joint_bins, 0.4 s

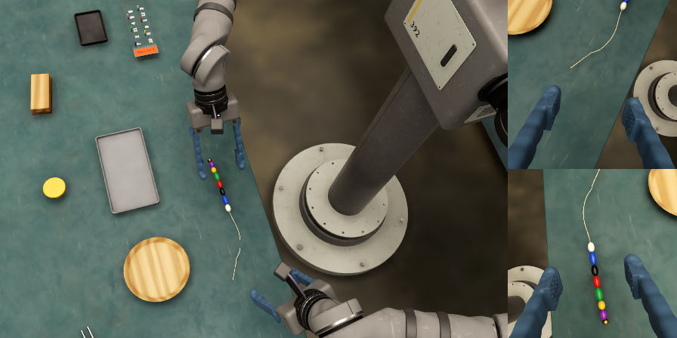R joints 76 25 -81 89 -109 75 -50, 557 52 115, 1 54 -84, 100 -2 0, 70. L joints 98 69 -108 96 -82 71 -77, 538 335 127, 13 -48 -87, -96 -27 0, 70. Camera 752 478 1203, -22 -34 -92, -94 33 10

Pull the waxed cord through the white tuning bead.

done
